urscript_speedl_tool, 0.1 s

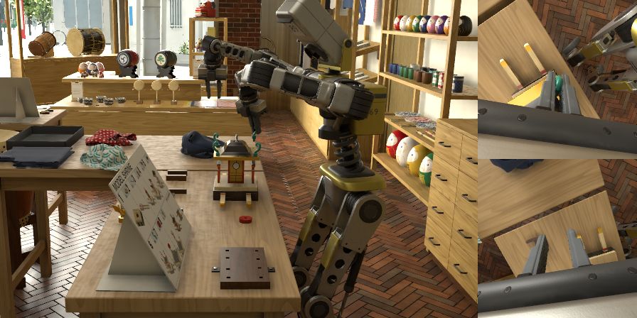R -94 313 2274, 4 97 26, 99 0 -14, 30. L 73 414 2084, 23 94 25, 73 0 -68, 8. Base. Camera 640, 0 24 97, 100 -2 0

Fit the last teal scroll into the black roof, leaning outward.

speedl(in_tool([0.000, 0.000, 0.000, 0.00, 0.00, 0.00]), a=5) # right
rq_move(185) # right
speedl(in_tool([-0.006, 0.006, 0.018, 0.00, 0.00, 0.00]), a=5) # left
rq_move(255) # left
set_base([0.000, 0.000, 0.00])
